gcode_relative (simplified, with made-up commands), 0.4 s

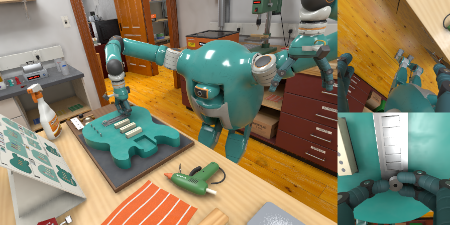R 418 -302 930, 1 0 -100, -25 -97 0, 11, tips 0 -14 129, 12 13 130, -12 14 130. L 287 380 1134, 0 1 -100, 50 -87 0, 126, tips 0 75 145, 12 -74 147, -12 -74 147. Base. Camera 959 438 1397, -67 -57 -48, -60 79 -11

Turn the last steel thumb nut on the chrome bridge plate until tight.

T1 G91 G1 X1.3 Y-1.5 Z0.8 A0.4 B0.0 C-51.3 S0.0
